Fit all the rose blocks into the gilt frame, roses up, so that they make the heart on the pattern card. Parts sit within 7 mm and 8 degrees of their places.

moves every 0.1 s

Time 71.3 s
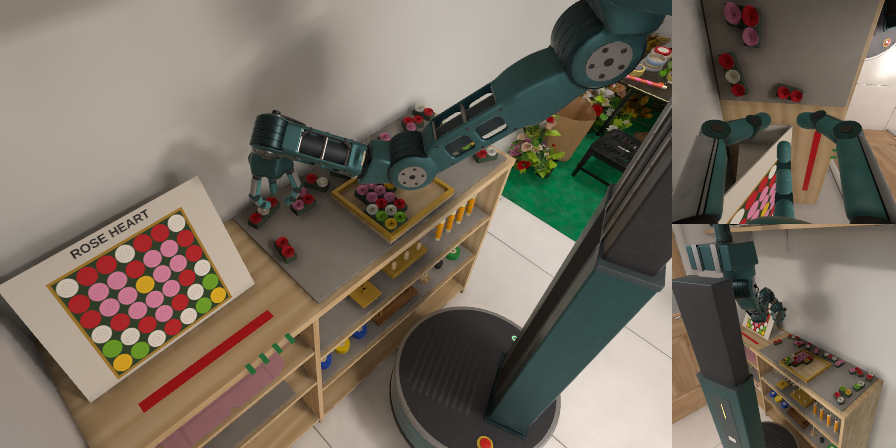C549 R466693437500600501527501404037t500473652i523513653m477513652e535649418

R500522500e501523500
R500522500e501523500
R500524500e501523500
R500523500e501523501
R500521500e501523501
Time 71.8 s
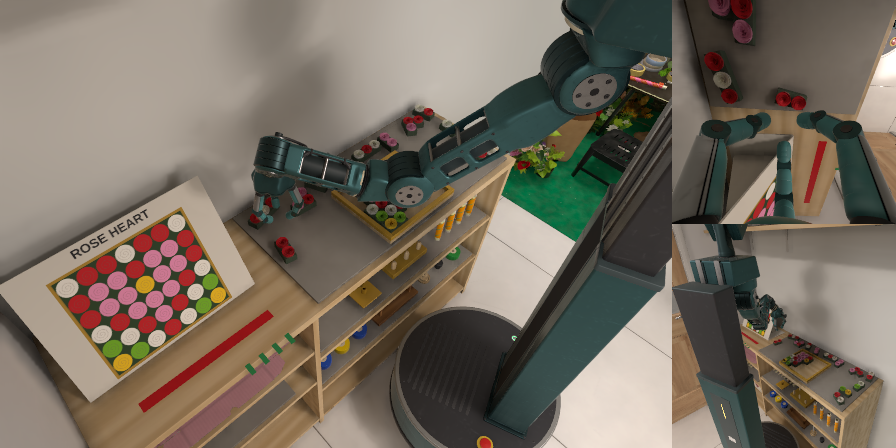C549 R466705437500600501527501404037t500473652i523513653m477513652e535661418

R500522500e501523501
R500523500e501523500
R500522500e501523500
R500521500e500523501
R500519500e500523501
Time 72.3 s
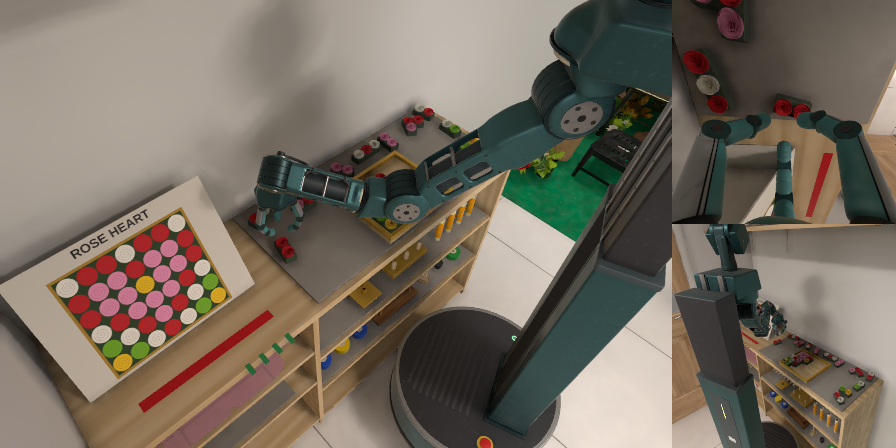C549 R466717437500600501527501404037t500473652i523513653m477513652e535673418

R500515500e500520501
R500509500e500512501
hold
hold
hold
